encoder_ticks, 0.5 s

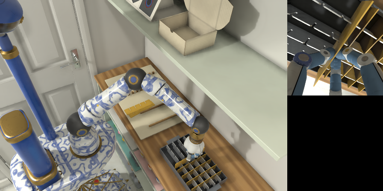R joints 13 51 -52 85 42 66 24, 435 -364 76, -1 3 -100, -12 -99 -2, 0, tips 0 -8 146, 5 4 146, -6 5 145. Torso joints 538. Base. Camera -97 -723 1126, 41 57 -72, 80 -60 -1
2191,2629,1461,3020,2529,2800,2325,0,0,-8,146,5,4,146,-6,5,145,538,0,0,2048

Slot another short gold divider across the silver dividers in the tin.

2170,2617,1461,3044,2528,2795,2337,8,0,9,137,-12,-8,133,12,-7,132,538,0,0,2048
